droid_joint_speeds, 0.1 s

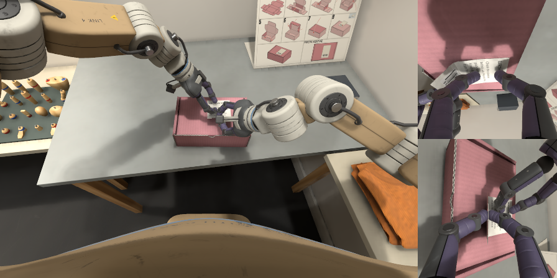R joints 48 23 -58 115 -65 -54 132, 422 -33 109, 53 47 -71, 81 -2 59, 0, tips 0 -5 145, 0 7 146. L joints 95 2 -123 61 -29 30 -14, 487 -17 96, 1 -53 -85, 100 -1 1, 21, tips 0 19 146, 0 -18 146. Torso joints 513. Base. Head 0 60. Camera 89 -1 565, 50 0 -87, 0 -100 0

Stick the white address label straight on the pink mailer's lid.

[0.00, 0.00, 0.00, 0.00, 0.00, 0.00, 0.00, 1.00, 0.000, 0.000, 0.000, 0.000, 0.000, 0.000, -0.08, -0.03, -0.03, -0.08, 0.03, 0.00, -0.04, 0.84, 0.000, 0.000, 0.000, 0.000, 0.000, 0.000, 0.000, 0.000, 0.000, 0.00, 0.00, 0.00]
